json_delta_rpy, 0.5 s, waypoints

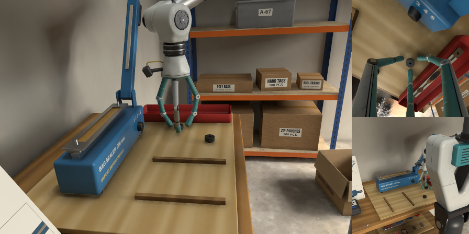R 490 -194 28, 0 0 -100, 11 -99 0, 44, tips 0 -28 199, 24 14 200, -25 14 200. Base. Camera 351 551 349, 18 -91 -36, -98 -17 -6

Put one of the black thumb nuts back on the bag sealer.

{"arm": {"position": {"x": 0.1, "y": 0.0, "z": -0.3}, "rotation": {"roll": 0.1, "pitch": 0.0, "yaw": 0.0}, "grip": 0.18, "thumb": {"thumb_x": 0.0, "thumb_y": 5.4, "thumb_z": -1.0}, "index": {"index_x": -7.6, "index_y": -4.8, "index_z": -2.0}, "middle": {"middle_x": 7.5, "middle_y": -4.2, "middle_z": -2.0}}, "base": {"forward": 0.1, "left": -0.1, "turn_left": 0.0}}
